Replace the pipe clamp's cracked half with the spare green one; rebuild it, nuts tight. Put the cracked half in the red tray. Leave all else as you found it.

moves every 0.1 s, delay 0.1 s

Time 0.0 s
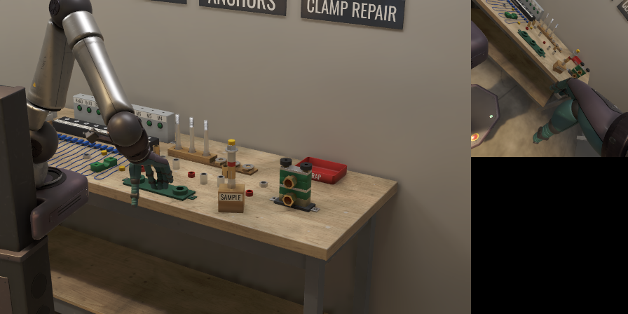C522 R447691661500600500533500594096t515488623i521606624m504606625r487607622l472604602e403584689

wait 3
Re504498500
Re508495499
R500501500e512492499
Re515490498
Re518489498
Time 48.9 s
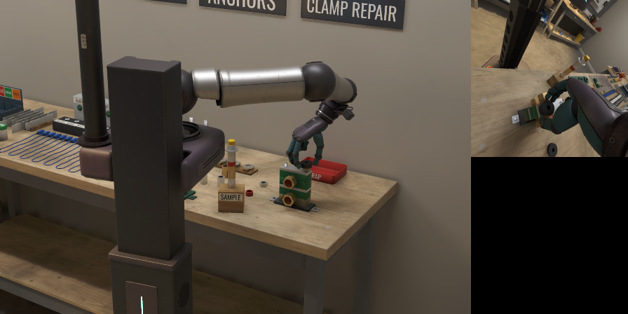C522 R554709756500600500404500472035t515520624i524570625m507571625r490540566l479539560e551628690

R499499500500493500500t500503500
R499499500500486500500t500503500
R499499500500474500500t500500501m500501500
R499499499500462500500t501515497i499492498m499493498r500500499l500501498
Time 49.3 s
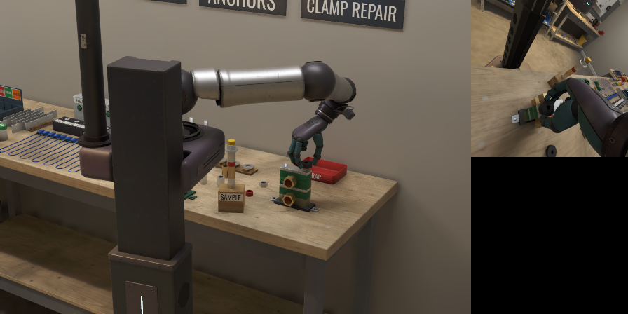C522 R554709756500600500407500463031t515523624i524569625m507569625r490540566l479539560e551628693

R499499499500449499500t502527492i498486496m499487495r500500497l500500497
R499499499500439499500t502527491i498485496m499486495l501500497
R499499499500433500500t502525492i498485496r500500497l501500497e489476530
R499499499500430500500t502522493i499486496m500489496r500500497
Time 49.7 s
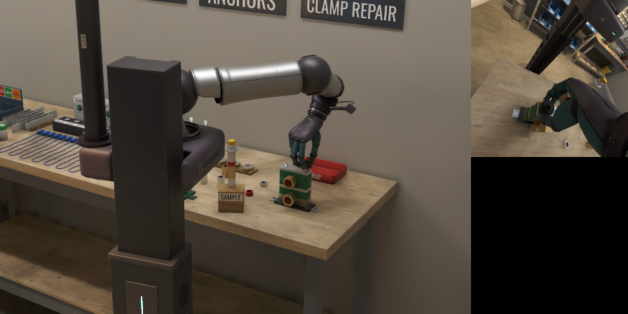C522 R554709756500600501433501426026t515526624i523568625m505567625r490540564l479539557e549626700

R500499500499429500500t501519494i499489497m501491497r500500497l500500498
R500499500499428500500t501515496i499491498m501493498r500500497l500500498
R500499500499429500500t500512497i499492498m501494498r500500497l500501498
R500499500500429500500t501511497i499493498m500494498l500501498
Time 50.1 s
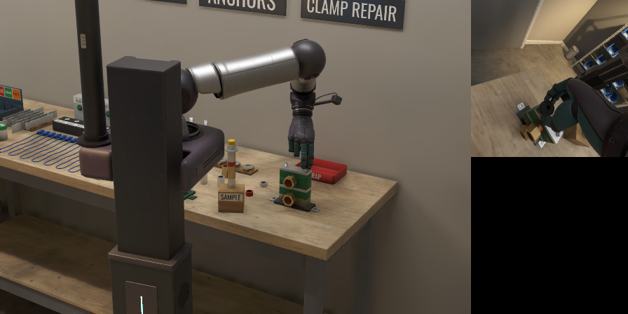C522 R554709756500600501504501400027t515525624i524567625m506567625r490540560l479539554e546617706

R500499500500429500500t501511498r500501498l500501498e498470482
R499499500500428500500m500495499
R499499500500428500500t502515496i499492498m500493498l500501499
R499499500500429500500t503517496r499501499l500501499e500472462
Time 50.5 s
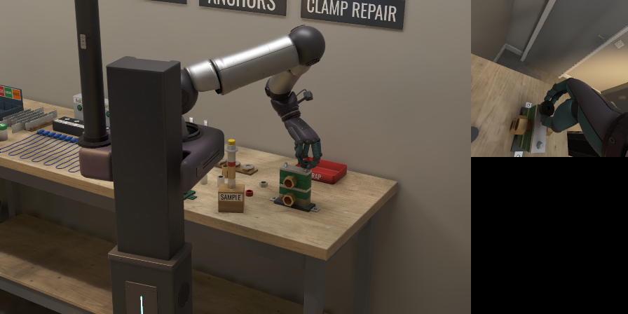C522 R555709756500600500579501439027t514524624i523566625m506567625r490541557l479541552e545605699

R498499500500429500500t503516496
R498499499500429499500r500501499e500477450
R498499499501428499500
R498499499501428500500t502515496m500495498r500502499e495481449
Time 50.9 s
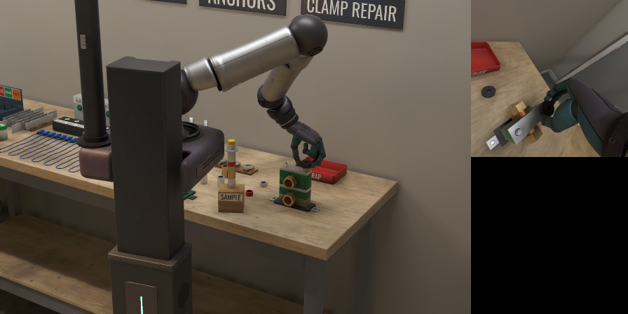C522 R555709757499600500599501512027t515524624i523566625m506566625r490542557l478541551e545597685

R498499499500428500500
R498499499500429500500
R498499499501429500500t501517496m500494498
R498499499501429500500t501518496i499491498m500493498
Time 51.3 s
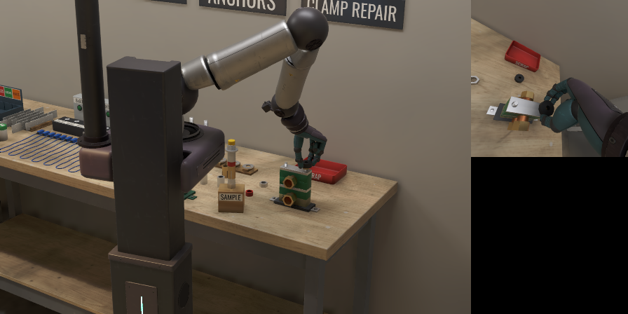C522 R555709757500600499569501572027t516524624i524566625m506566625r490543556l478542551e543592676

R499499499501429500500t502519495
R499499499501428501500e497497528
R499499498500428501500t501516496i499492498m500494498
R499499498500430501500t501514497i499493498m500495498
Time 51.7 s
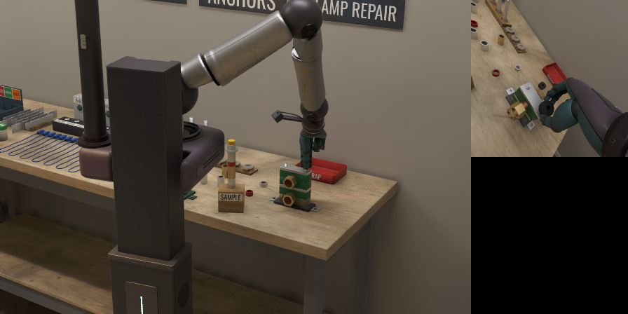C522 R554709757501600500498500600027t515524624i524566625m506566625r490543556l478542551e540587680

R499499498499435501500t501513497
R499499498499443501500t501512498i499494499m500496499
R499499499499455500500t501511498
R500498499500468500500
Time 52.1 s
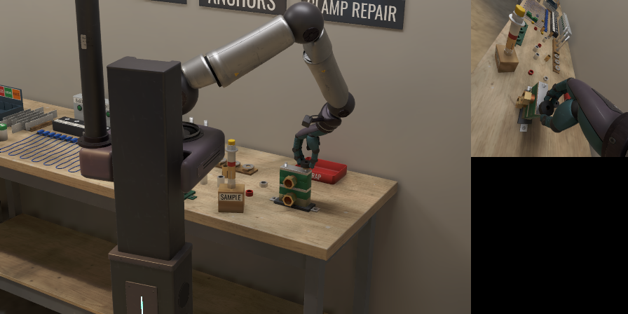C522 R554709757500600500432500573027t515524624i524567625m506566625r490543556l478542551e542592689

R499498499500481500500t501509498i499494498
R499496499t501507499i499495499m500497499
R499493499t501505499i499496499r500499501l500500501
R499490499m500498499r500499502
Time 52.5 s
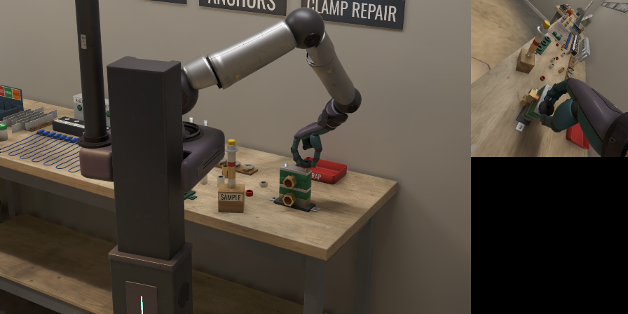C522 R554708756500600500414500551028t515524624i524567626m506567625r490543556l478542551e543596693

R499487500t501505499l501499502
R499487500t500507499m500497499
R499489500t501510498i499494499m500496499
R499492500t501512497i499493498m500495498r500500499l500501499
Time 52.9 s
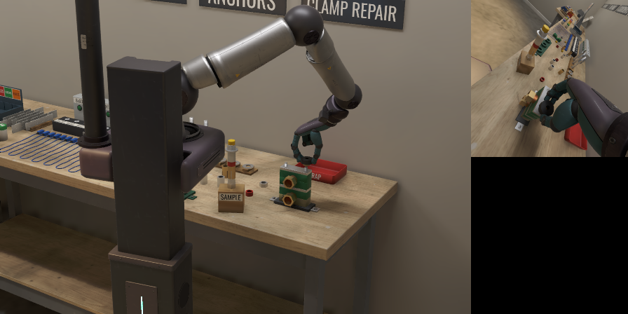C522 R554705756500600500414500551028t515523624i524567626m506567625r490542558l479541553e542594693

hold
Rt501510498m500496499r500501498
Rt501512498m500495499l500500499
Rt501515497i499492498m500494498
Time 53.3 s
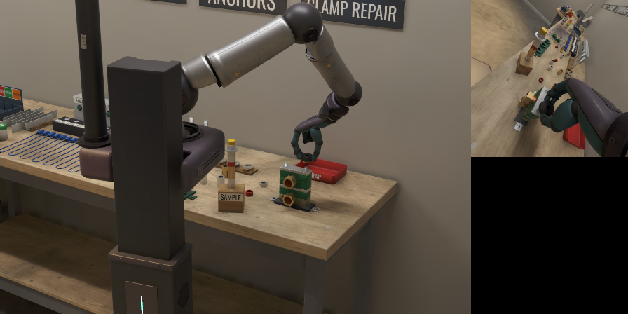C522 R554703756500600500414500551027t515524624i524567625m506566625r490543557l478542552e541593693

hold
Rt501512497i499493498m500495498
R500499499t501509498i499494499m500497499
R503496501500502500500t501508498i499495499
